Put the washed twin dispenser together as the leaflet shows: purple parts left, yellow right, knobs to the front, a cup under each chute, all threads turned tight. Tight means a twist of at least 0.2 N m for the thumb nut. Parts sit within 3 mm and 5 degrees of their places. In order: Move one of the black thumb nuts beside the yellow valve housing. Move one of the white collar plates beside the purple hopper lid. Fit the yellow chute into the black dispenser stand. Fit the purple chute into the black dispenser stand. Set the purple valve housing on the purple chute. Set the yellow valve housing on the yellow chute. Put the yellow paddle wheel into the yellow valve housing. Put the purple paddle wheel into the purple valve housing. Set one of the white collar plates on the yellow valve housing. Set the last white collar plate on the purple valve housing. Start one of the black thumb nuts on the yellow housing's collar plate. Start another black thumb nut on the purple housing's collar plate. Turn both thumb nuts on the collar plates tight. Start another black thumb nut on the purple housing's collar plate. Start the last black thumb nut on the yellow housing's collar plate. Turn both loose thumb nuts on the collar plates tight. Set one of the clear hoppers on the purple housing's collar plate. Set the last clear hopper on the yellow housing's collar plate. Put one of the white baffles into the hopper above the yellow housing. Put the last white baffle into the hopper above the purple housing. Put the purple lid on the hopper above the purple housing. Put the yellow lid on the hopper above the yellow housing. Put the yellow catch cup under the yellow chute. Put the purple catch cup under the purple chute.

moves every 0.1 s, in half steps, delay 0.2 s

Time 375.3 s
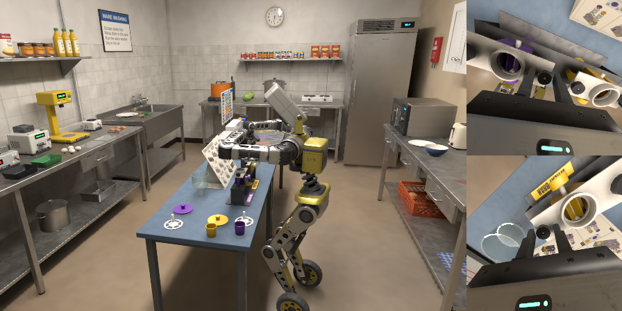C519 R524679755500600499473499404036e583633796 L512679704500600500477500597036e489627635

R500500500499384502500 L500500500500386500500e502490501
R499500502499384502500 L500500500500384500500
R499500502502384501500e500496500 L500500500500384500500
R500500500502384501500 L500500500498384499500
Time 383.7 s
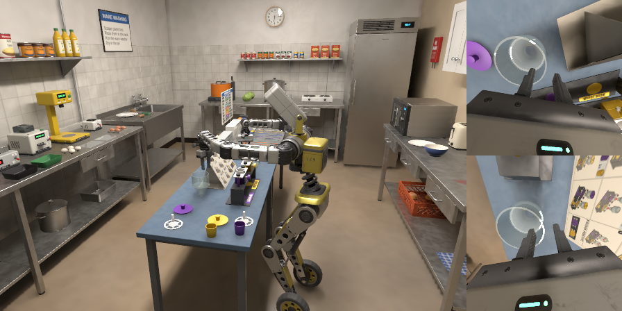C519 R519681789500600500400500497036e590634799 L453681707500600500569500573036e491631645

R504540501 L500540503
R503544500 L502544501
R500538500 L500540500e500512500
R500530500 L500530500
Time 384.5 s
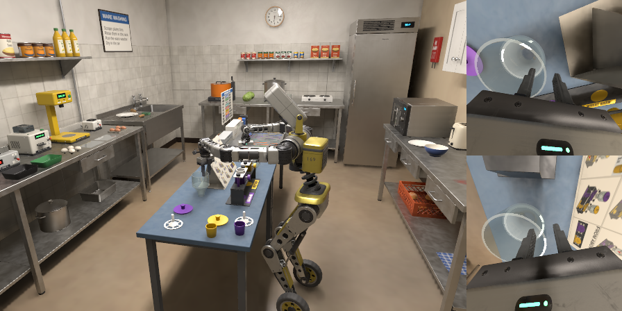C519 R520693789500600500400500496036e591638799 L453693707500600500568500573036e491637646

R500500500
hold
hold
hold
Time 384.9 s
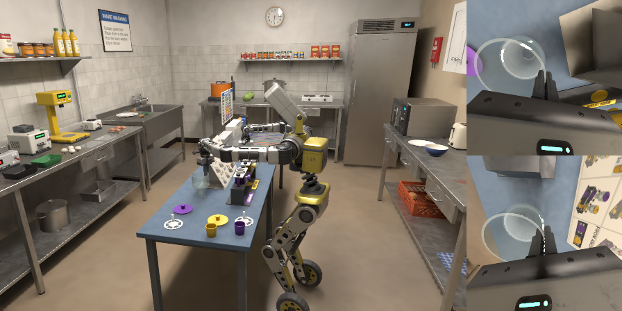C519 R520693789500600500400500496004e591638799 L453693707500600500568500573002e491637646

hold
R500480500 L500482500
R501454498500502500500 L503460500
R507424488500506500500 L515436494
R514402476500510500500 L531420489
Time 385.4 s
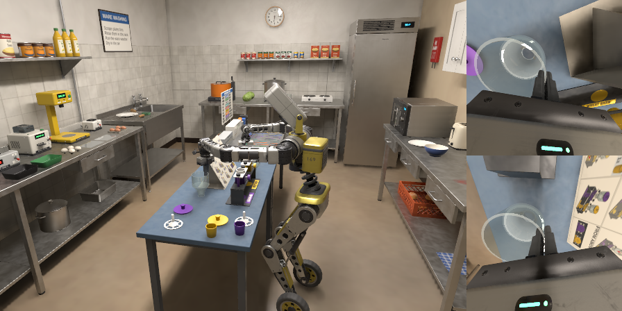C519 R520690789500600500400500497004e591636800 L453690707500600500568500573002e491635645

R517390462500514500500 L548410484
R519388451500516500500 L565408483e498454460
R516392441500520500500e492436491 L575410480
R511398435501524498500e488412483 L580412479
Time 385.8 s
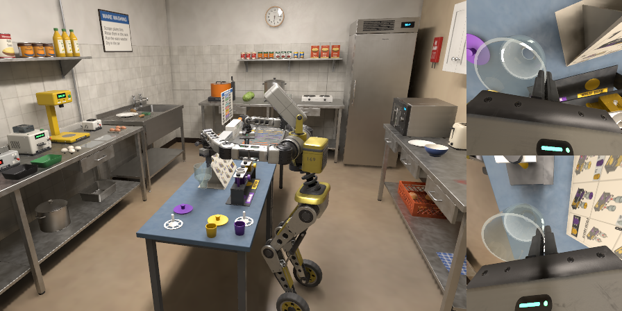C519 R523668783499600500400499505004e591628799 L462673705500600500568500573002e490626638

R501402424500526497500e477406471 L585416480
R489412417498526499500e471410462 L587424480e511444473
R471430411500528500500e457420451 L592430481498502499500e517428475
R457448410500528500500e448428441 L598434483e519438482
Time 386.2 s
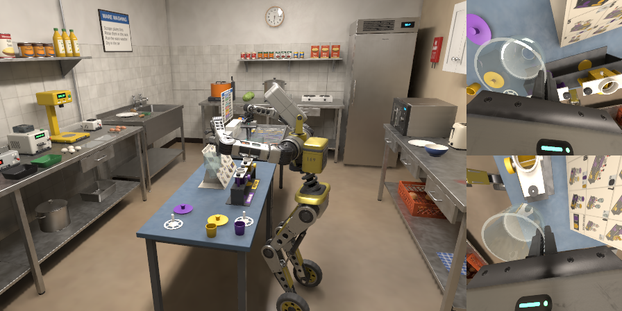C519 R524647767500600500403500523004e587609794 L480654701500600500568500573002e491616631

R447476419500524500500e443450440 L602444487e521440486
R443500434500520500500e444476448 L604454488e522444492
R455514457499514502500 L597472493e517462498
R473518476499508502500 L582490496e511478506
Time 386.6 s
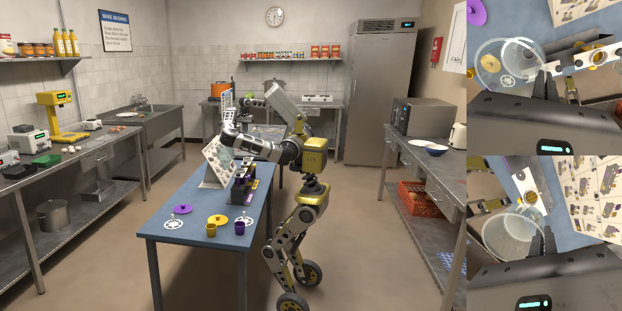C519 R514638749500600501409500542004e575598781 L501641697500600500569500573002e496603628

R486514492 L558506500
L534514502
R500500500 L517512501
hold
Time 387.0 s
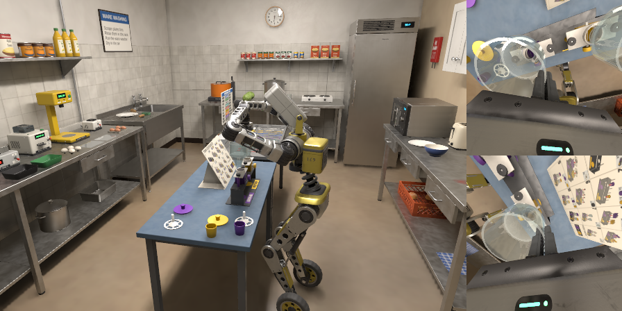C519 R509641744499600500412499547004e571599779 L516640696500600500569500573002e497600629

hold
hold
hold
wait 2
R502508501 L497508500
